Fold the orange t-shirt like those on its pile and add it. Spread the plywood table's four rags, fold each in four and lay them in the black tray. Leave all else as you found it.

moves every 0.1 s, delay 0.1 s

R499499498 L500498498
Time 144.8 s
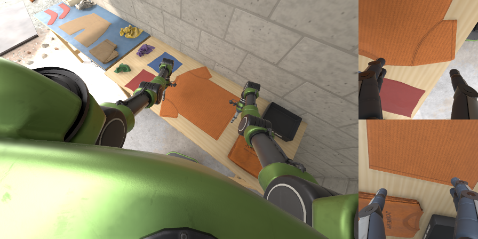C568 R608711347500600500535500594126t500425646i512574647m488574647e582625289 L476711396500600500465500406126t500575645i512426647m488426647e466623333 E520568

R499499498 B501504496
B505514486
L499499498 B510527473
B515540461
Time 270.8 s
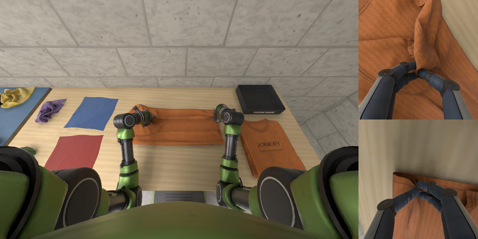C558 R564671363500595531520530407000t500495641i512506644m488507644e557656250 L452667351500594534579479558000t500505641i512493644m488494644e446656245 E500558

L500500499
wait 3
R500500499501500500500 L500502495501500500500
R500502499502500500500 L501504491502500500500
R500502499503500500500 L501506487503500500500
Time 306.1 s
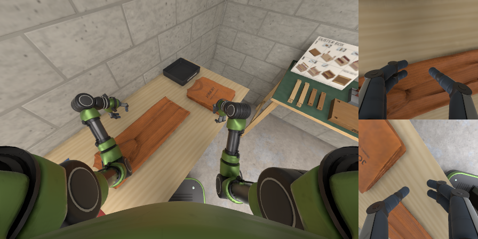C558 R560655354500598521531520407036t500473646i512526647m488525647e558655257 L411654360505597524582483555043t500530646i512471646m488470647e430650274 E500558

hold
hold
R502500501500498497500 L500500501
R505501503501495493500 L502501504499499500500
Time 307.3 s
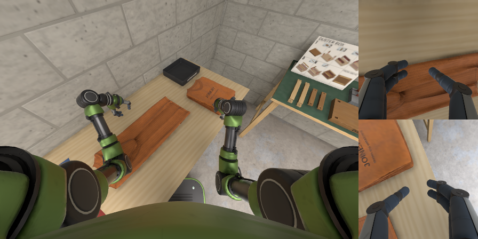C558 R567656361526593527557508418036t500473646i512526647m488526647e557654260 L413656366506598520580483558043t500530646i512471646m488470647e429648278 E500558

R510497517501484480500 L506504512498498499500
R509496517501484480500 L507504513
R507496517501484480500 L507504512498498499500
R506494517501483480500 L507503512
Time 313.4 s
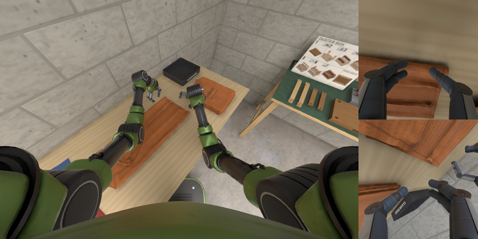C558 R512665401454569555413453487042t500470646i512529647m488529647e544644288 L457673408501600497564502577044t500531646i512470646m488470647e445629310 E500558

R494511487494480484500 L514501504
R495511487493481485500 L514501504500499501500
R497511487493481485500 L514502504499499501500
R498510487493481485500 L514502503
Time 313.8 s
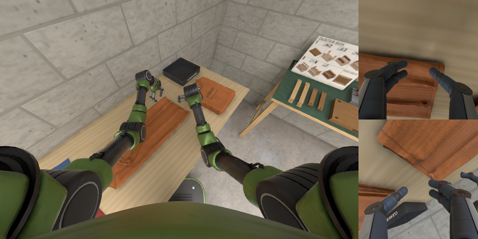C558 R509669397457581540411466470043t500470646i512529647m488529647e542643290 L461674410500600497563502577044t500531646i512470646m488470647e447627312 E500558

R499510486493480485500t500499500i500501500 L514502503499500502500
R500509486493480485500 L514501503
R501507487493480485500 L515501503
R502507487493480485500 L515501502500499501500
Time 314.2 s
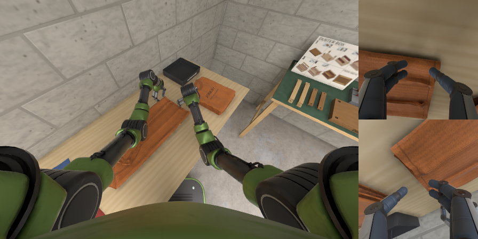C558 R509673393463590525414478454044t500469646i512529647m488529647e540641291 L465675411499600495563504578044t500531646i512470646m488470647e450625313 E500558

R503506488492480485500 L515501502500499501500m500499500
R504505488492480485500 L514501502500499501500
R505504488492481485500m500501500 L514500503
R506503488492481485500 L515501502500500502500
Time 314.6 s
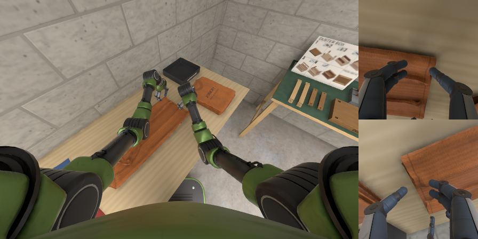C558 R510675388477597509425488435044t500469646i512530647m488529647e538640293 L470676412498600495562505578044t500531646i512470646m488470647e453623315 E500558

R506502489492481485500 L515501502
R506502491493483487500 L513501501
R505501493495487490500 L510500500
R503500495497492493500 L506499500
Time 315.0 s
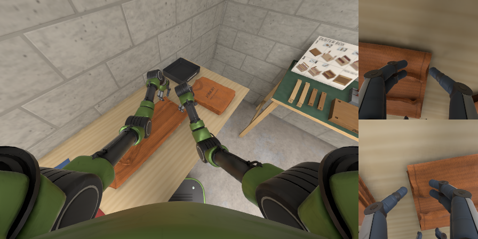C558 R512676385490599498436492424044t500469646i512530647m488530647e537639294 L474676413496600495562506578044t500531646i512470646m488470647e455622316 E500558

hold
R501499498499498498500 L501499499
hold
hold
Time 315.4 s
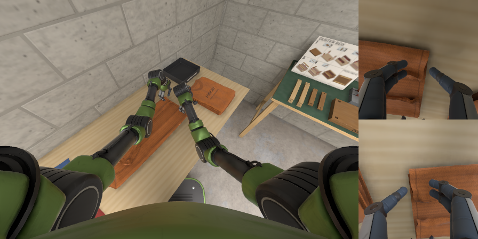C558 R513676384496600495441493420044t500469646i512530647m488530647e536639294 L475676413496600495562506578044t500531646i512470646m488470647e455622316 E500558

hold
R501502499500500501500 L500502499499500501500
R501505499499501501500 L500505499
R501510498498501502500 L500510500498500502500
R501514498498501502500 L500513500498500502500
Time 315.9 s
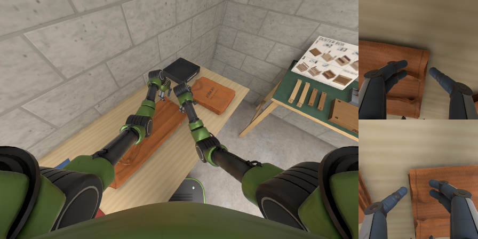C558 R513677384496600494441493419044t500469646i512530647m488530647e536638294 L475677413496600494562507578044t500531646i512470646m488470647e456621317 E500558

R501516498498501502500 L500516500497500502500
R501517498497501502500 L500516499497500502500
R501515498 L500514499
R501512498498501502500 L500512498498500502500
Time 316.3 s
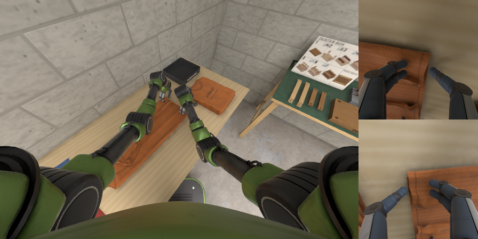C558 R513682384494599491440489420044t500469646i512530647m488530647e537639294 L475682414493599491562511578044t500531646i512470646m488470647e456618319 E500558

hold
hold
Lt500501500
hold
